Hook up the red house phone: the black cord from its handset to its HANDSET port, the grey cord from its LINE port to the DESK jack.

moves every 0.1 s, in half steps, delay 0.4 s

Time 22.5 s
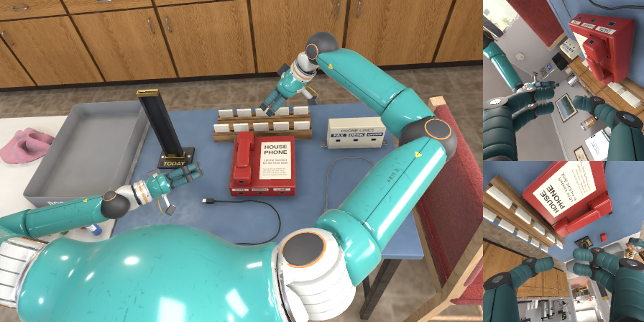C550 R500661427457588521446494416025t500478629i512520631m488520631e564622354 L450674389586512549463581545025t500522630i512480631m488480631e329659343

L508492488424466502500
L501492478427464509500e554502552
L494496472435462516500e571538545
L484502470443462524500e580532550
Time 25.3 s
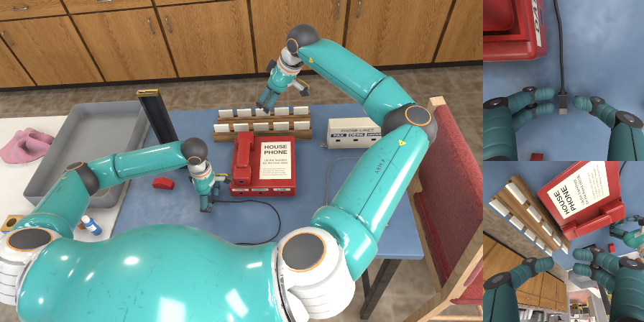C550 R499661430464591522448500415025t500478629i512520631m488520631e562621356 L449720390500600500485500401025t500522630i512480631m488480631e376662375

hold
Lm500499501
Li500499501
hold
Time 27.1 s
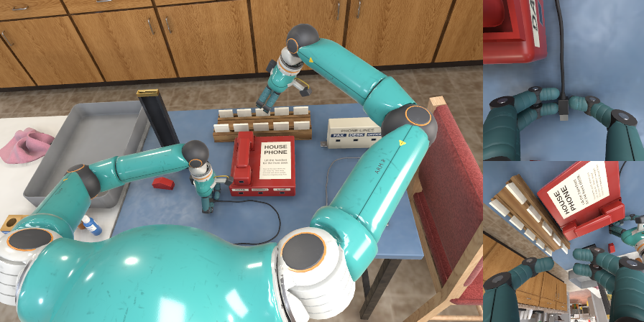C550 R499661429464591522448500415025t500478629i512520631m488520631e562621356 L449720390500600500485500401011t500515629i512487630m488487630e376663375

L499502498t500490495i500506496m500509496
L499500498t500490495
L500492500
L500480500i500507496
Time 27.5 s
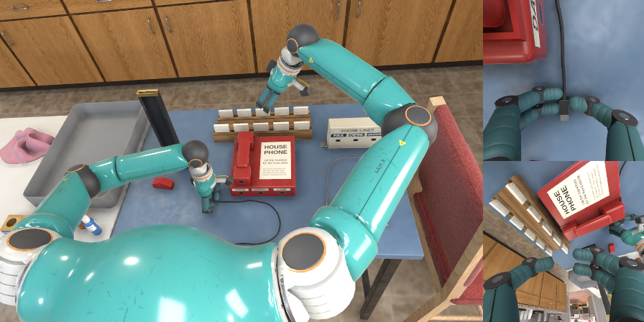C550 R499661429464591522448500415025t500478629i512520631m488520631e562621356 L449720390500600500485500401009t500516629i512491631m488488630e376663375

L500468500i500507497m500509496
L500464500
L500476500
hold
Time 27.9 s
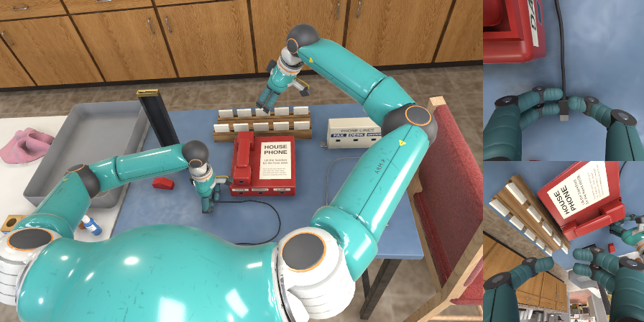C550 R499661430464591522448500415025t500478629i512520631m488520631e562621356 L449719390500600500485500401007t500514629i512491630m488488630e376662375

hold
L506496484503514497500
L513490466507528492500
L516484449513542490500e487494501
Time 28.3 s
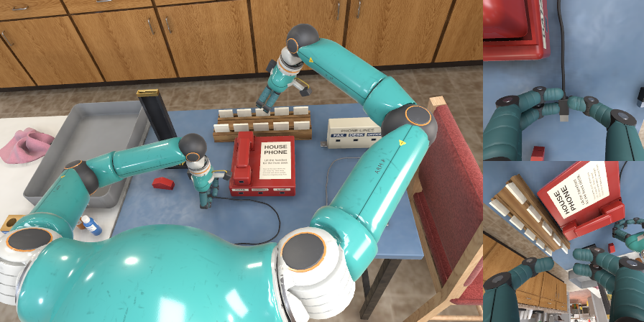C550 R499660429464591522448500415025t500478629i512520631m488520631e562621356 L449714390500600500484500401006t500514629i512492630m488489631e376660376

L520482438517552490500e490492502
L527482433517558490500e502494504
R498502501501500497500 L530484436516560493500
R486512504508500490500 L536490449514560498500
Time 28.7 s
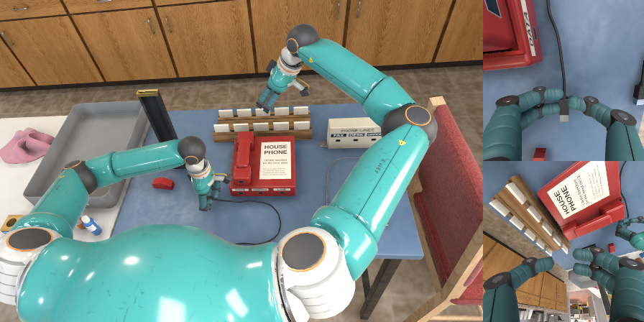C550 R499661430464591522448500415025t500478629i512520631m488520631e562621356 L451712385504600504471505404007t500514629i512492630m488489631e374660376

R469522510519496478500 L544494461512562503500
R450540516525492469500e469494523 L552502474506562508500
R437552522524488471500 L559510489499562513500
R439552525511480500500 L563516504494560516500
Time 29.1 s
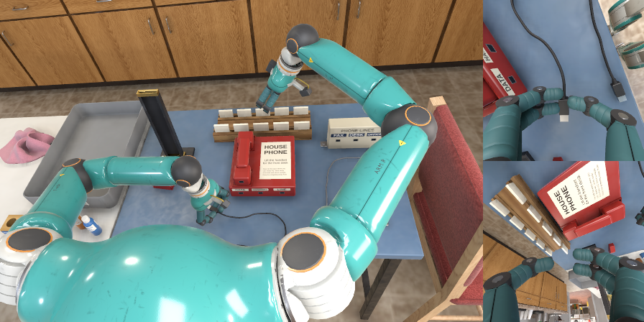C550 R499661430465591523448502415025t500478629i512520631m488520631e562621356 L457709372514598513434519427007t500514629i512492630m488489631e377658377

R446554527491474528500 L568520513490560518500
R460556527482474543500 L569522521486558517500
R464560523482476543500 L566522525485554516500
R473568514487484530500 L552516533487544510500
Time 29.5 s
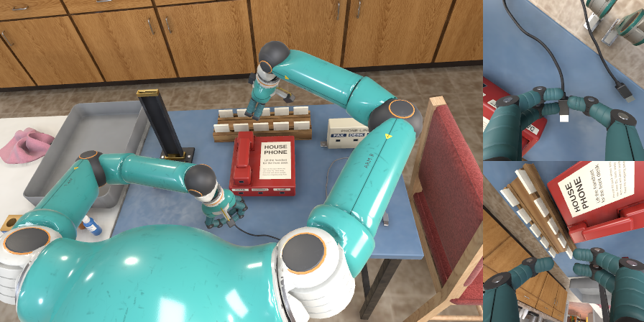C550 R488670434479591536457524413025t500478629i512520631m488520631e554623362 L469710367512599510407515466007t500514629i512492630m488489631e392654380

R482568508496494515500 L536510541492528506500
R489556505 L517504534496514502500
R496540502501500502500 L506502517
R498526501 L501500506
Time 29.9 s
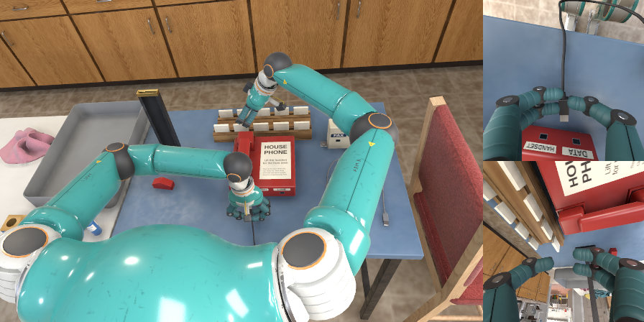C550 R479681438451585520469504405025t500478629i512520631m488520631e549634364 L482714371502600498400502501007t500514629i512492630m488489631e406652380

R500522500 L500500504
R500512500
L501500502
hold
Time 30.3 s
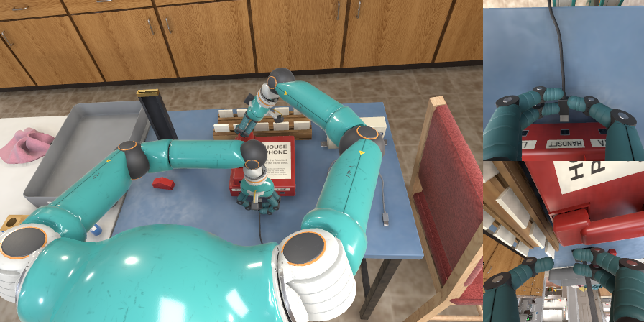C550 R476692439445582516472500404025t500478629i512520631m488520631e546642365 L486715377499600494401500515007t500514629i512492630m488489631e413650379

hold
hold
Ri500501501
R502502499
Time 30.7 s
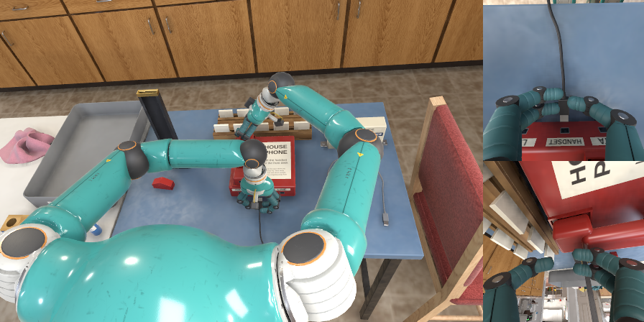C550 R476695439445582517472500404025t500478629i512520630m488520631e545643364 L486715378499600494401500515007t500514629i512492630m488489631e413650379

R503504492
R502506486
R503510488
R503514492i500503502
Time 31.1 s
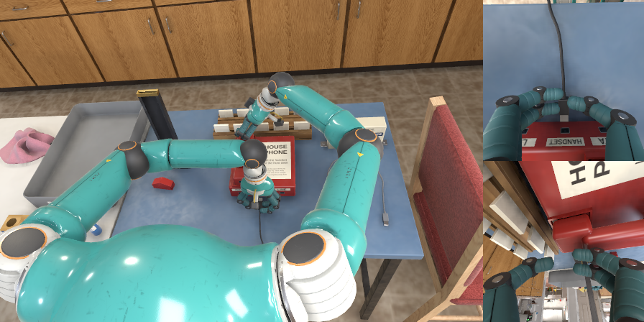C550 R476695439445582517472500404025t500478629i512520630m488520631e546643364 L486715378499600494401500515007t500514629i512492630m488489631e413650379

R502516495i500505503
Ri500506504
Ri500507504
Ri500508505
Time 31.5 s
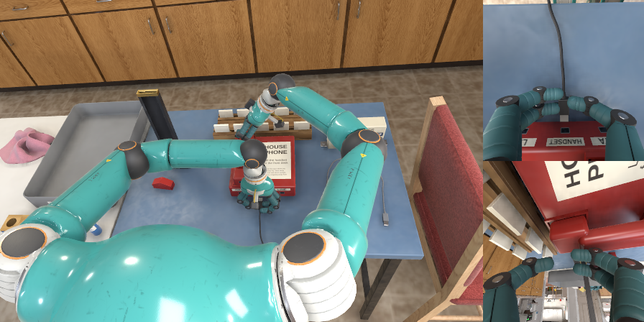C550 R476695437445581517471500404023t500478629i512517629m488520631e547643363 L486715378499600494401500515007t500514629i512492630m488489631e413650379

Ri500509505 L499500503
R503516497i500510506 L500500511
R503518497 L499502518502502499500
Ri500511506 L502502519
Ri500512507 L501502517
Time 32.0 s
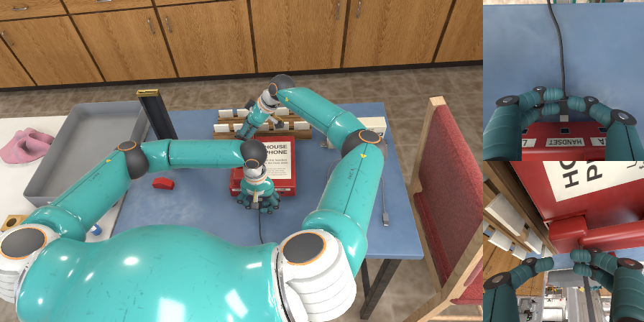C550 R476695437445582517471500404023t500478629i512517628m488520631e547643363 L486715378499600494401500515007t500514629i512492630m488489631e413651379

L502500514
R502520495i500513507 L501498513
Ri500513507 L501498513
Ri500514507 L503500512
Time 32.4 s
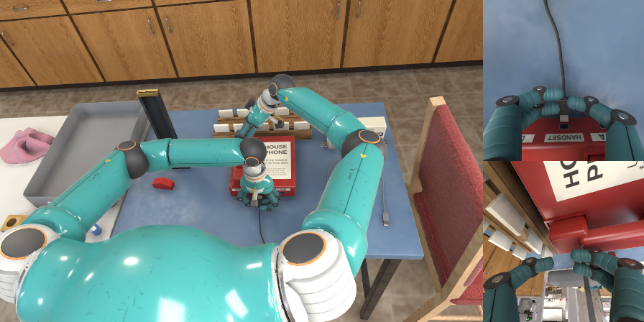C550 R476695437445582517471500404023t500478629i512517628m488520631e547643364 L486716381499600495401500516007t500514629i512492630m488489631e413650379

hold
Ri500515507 L501500508
hold
Ri500516508
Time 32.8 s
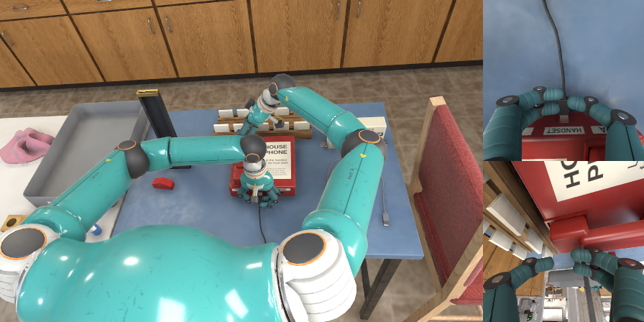C550 R476695437445581517471500404023t500478629i512518629m488520631e547643364 L487715383499600495401500516006t500514629i512492630m488489631e413650379

Ri500517508
hold
Ri500517507
Ri500518507
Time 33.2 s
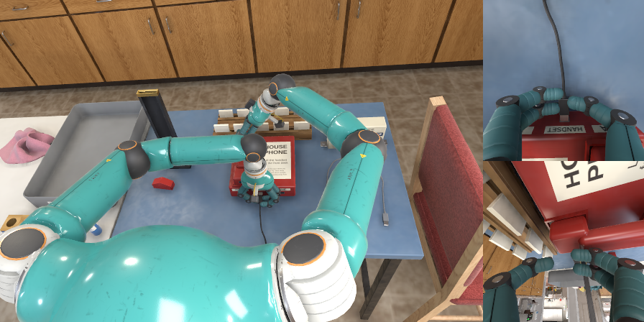C550 R476695437445582517471500404023t500478629i512518629m488520631e547643364 L487716383499600495401500516007t500514629i512492630m488489630e413650379

L500500509
Ri500518507 L500500515
Ri500519507 L502500523
L502500530
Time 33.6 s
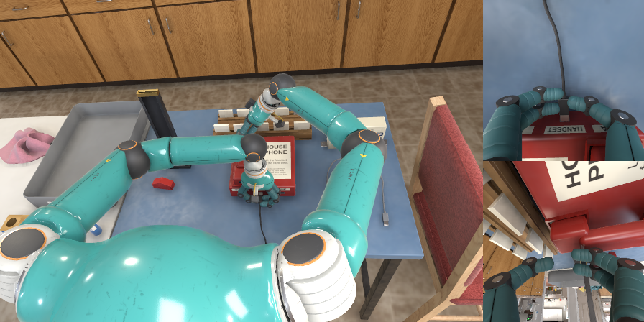C550 R476695438445581517471500404024t500478629i512518630m488520631e547643364 L487715384499600495401500516007t500514629i512492630m488489630e413650379

L501500532
L501500530
Ri500520507
hold
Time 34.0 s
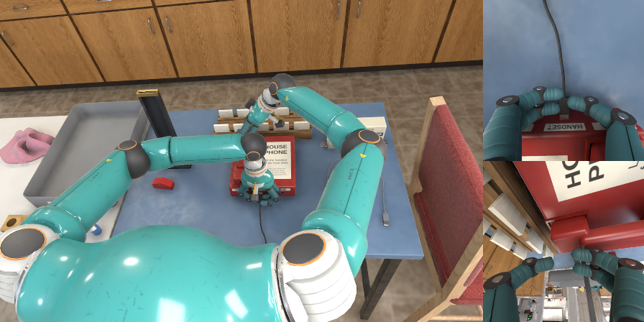C550 R476695438445581517471501404024t500478629i512519630m488520631e547643364 L487716385499600494401500516007t500514629i512492630m488489630e414650379

hold
hold
hold
Ri500521507
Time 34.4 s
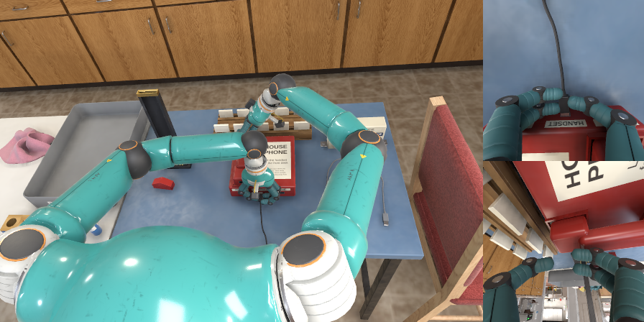C550 R476695437445581517471501404024t500478629i512519630m488520631e547643364 L487715386499600494401500517007t500514629i512491630m488489630e414650379

hold
Ri500521508
hold
hold
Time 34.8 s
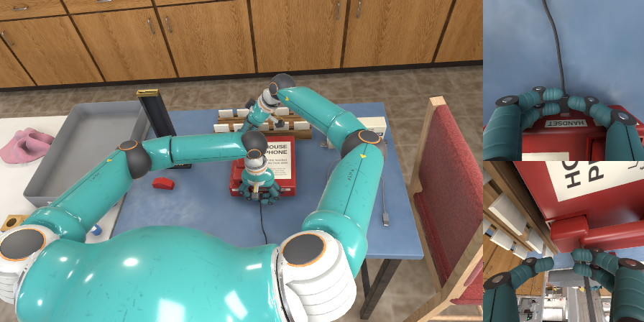C550 R476695437445581517471501404024t500478629i512519630m488520631e547643364 L487715386499600494401500517007t500514630i512491630m488489630e414650379

Ri500521507
hold
hold
hold
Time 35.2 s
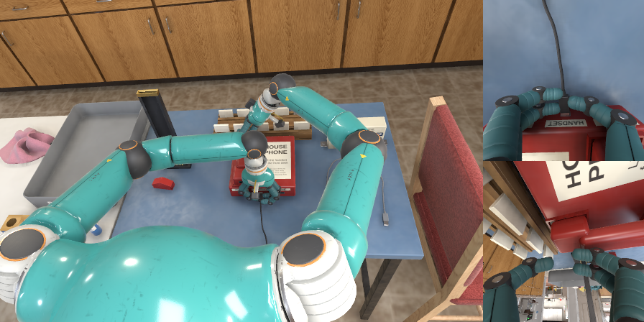C550 R476695438445581517471501404025t500478629i512520631m488520631e547643364 L487715386499600494401500517007t500514630i512491630m488489630e414650379

Ri500521507
hold
hold
hold
